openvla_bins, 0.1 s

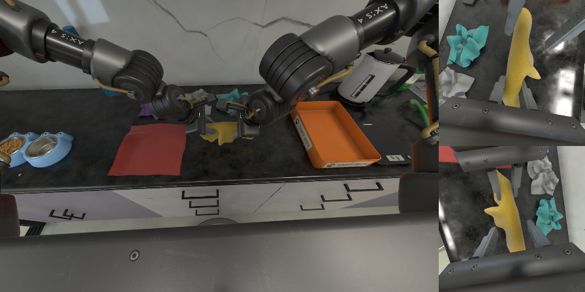R 52 -74 506, -28 7 96, -4 -100 6, 62. L -30 -71 549, 48 20 85, 5 97 -25, 28. Base. Head -3 56. Camera 518, 0 -56 -83

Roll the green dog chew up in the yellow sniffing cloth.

128 128 128 128 128 128 144 128 128 128 114 128 128 54 128 128 128 128 128
